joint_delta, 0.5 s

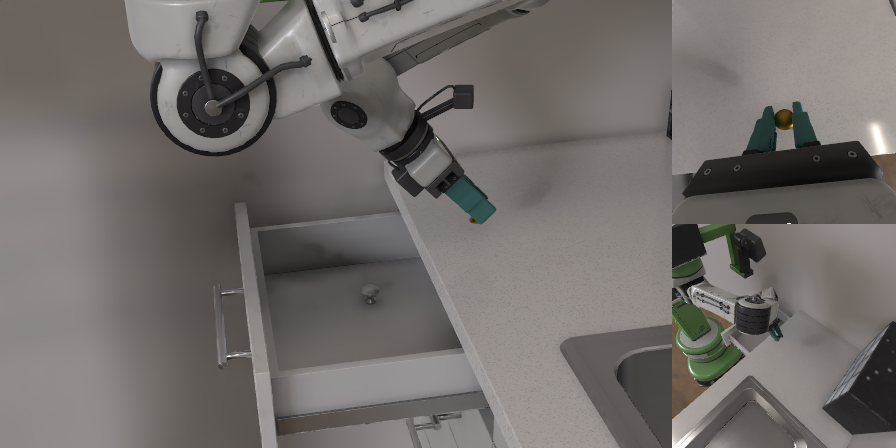R joints 3 109 -116 138 -126 90 140, 646 202 200, 67 1 -74, 2 -100 1, 26. Torso joints 431. Camera 332 -888 761, 10 88 -46, 99 -14 -5

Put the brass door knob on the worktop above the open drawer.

R592472497392442404352474
